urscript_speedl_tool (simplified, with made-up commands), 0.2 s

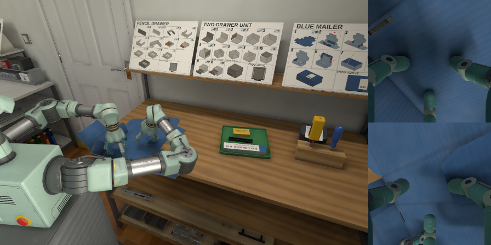R -242 693 967, -36 84 41, 10 48 -87, 58, tips 0 -38 147, 31 17 146, -32 19 146. L -370 721 871, 0 100 -1, 39 1 92, 59, tips 0 37 147, 33 -19 147, -33 -19 147. Base. Camera 738, -2 53 84, 100 4 0

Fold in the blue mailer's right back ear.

right: speedl(in_tool([0.001, -0.017, -0.054, 0.00, 0.00, 0.00]), a=5)
right: rq_move(150)
right: set_thumb([0.000, 0.000, 0.000])
right: set_index([0.000, 0.000, 0.000])
right: set_middle([0.000, 0.000, 0.000])
left: speedl(in_tool([0.000, 0.000, 0.000, 0.00, 0.00, 0.00]), a=5)
left: rq_move(140)
left: set_thumb([0.000, 0.006, 0.000])
left: set_index([0.000, 0.000, 0.000])
left: set_middle([0.000, 0.000, 0.000])
set_base([0.000, 0.000, 0.00])
